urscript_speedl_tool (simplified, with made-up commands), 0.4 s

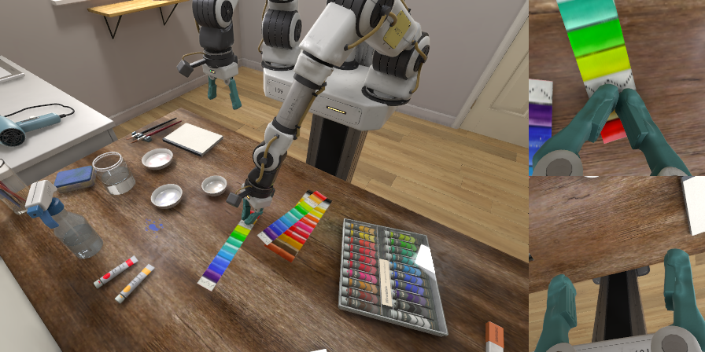R -103 307 598, 0 100 0, -79 0 62, 72. L -44 537 398, -29 94 -20, -56 0 83, 0. Camera 552, 0 70 72, 100 0 0

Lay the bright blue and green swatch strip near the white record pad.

right: speedl(in_tool([0.000, -0.001, 0.000, 0.00, 0.00, 0.00]), a=5)
right: rq_move(0)
left: speedl(in_tool([0.088, -0.115, 0.036, -0.04, 0.01, 0.10]), a=5)
left: rq_move(255)
